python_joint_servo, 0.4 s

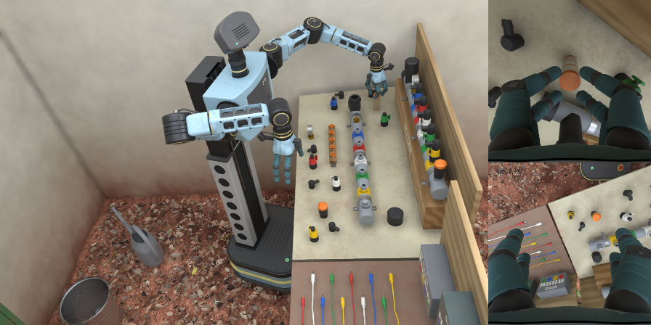R joints 8 128 9 121 -49 85 120, 351 -318 389, 0 0 -100, 0 100 0, 112, tips 19 -66 131, 19 66 131, -19 66 131, -19 -66 131. L joints 85 76 -106 78 -87 69 -40, 449 515 96, -1 0 -100, 74 -67 -1, 21, tips 19 20 130, 19 -18 130, -19 -18 130, -19 18 130. Torso joints 734. Base. Camera 828 -1234 1380, -43 61 -67, 89 41 -20
right.servo_j([0.142, 2.227, 0.165, 2.108, -0.851, 1.492, 2.086])
right.gripper.move(0.112)
right.move_thumb(0.019, -0.066, 0.131)
right.move_index(0.019, 0.066, 0.131)
right.move_middle(-0.019, 0.066, 0.131)
right.move_ring(-0.019, -0.066, 0.131)
left.servo_j([1.481, 1.319, -1.858, 1.358, -1.515, 1.205, -0.705])
left.gripper.move(0.021)
left.move_thumb(0.019, 0.020, 0.130)
left.move_index(0.019, -0.018, 0.130)
left.move_middle(-0.019, -0.018, 0.130)
left.move_ring(-0.019, 0.018, 0.130)
torso.move(0.734)
base.move(0.000, 0.000, 0.000)

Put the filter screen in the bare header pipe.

right.servo_j([0.143, 2.227, 0.165, 2.108, -0.851, 1.492, 2.086])
left.servo_j([1.455, 1.304, -1.865, 1.340, -1.510, 1.172, -0.709])
left.gripper.move(0.019)
left.move_thumb(0.019, 0.020, 0.131)
left.move_index(0.019, -0.020, 0.131)
left.move_middle(-0.019, -0.020, 0.131)
left.move_ring(-0.019, 0.020, 0.131)
